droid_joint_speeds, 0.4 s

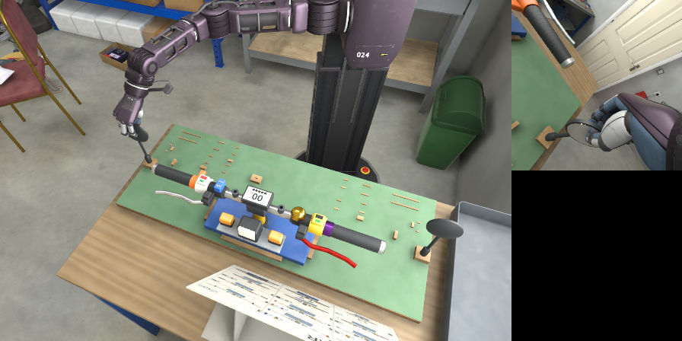R joints 101 93 -101 60 86 -50 -19, 364 -706 1029, -8 -25 -96, 95 -32 0, 9, tips 12 28 105, 20 48 106, 6 50 105, -8 34 54, -18 33 48. Torso joints 700. Base. Camera 1015 -285 1725, -59 -7 -80, -5 100 -5

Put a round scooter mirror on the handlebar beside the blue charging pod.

[0.08, 0.00, 0.16, 0.05, -0.14, -0.21, 0.03, 1.00, 0.000, 0.000, 0.000, -0.001, -0.004, -0.001, -0.001, -0.003, -0.001, 0.000, 0.000, -0.006, 0.001, 0.000, -0.004, 0.000, 0.000, 0.000, 0.000]
